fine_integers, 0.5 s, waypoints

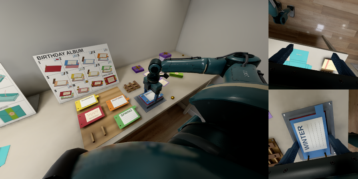R 374 -346 38, -1 0 -100, -100 -1 1, 85. L 164 571 236, 0 0 -100, 0 100 0, 110. Base. Head -33 44. Camera 98 -44 471, 61 -39 -70, -54 -84 0
37447,-34597,3791,22272,-22063,-64,8461,16381,57102,23597,3,31416,2,11000,0,0,0,-5703,7685

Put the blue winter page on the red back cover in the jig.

37433,-34579,3411,22267,-22097,-136,9661,16379,57110,23592,-2,31412,3,11000,-3,-6,0,-5698,7684
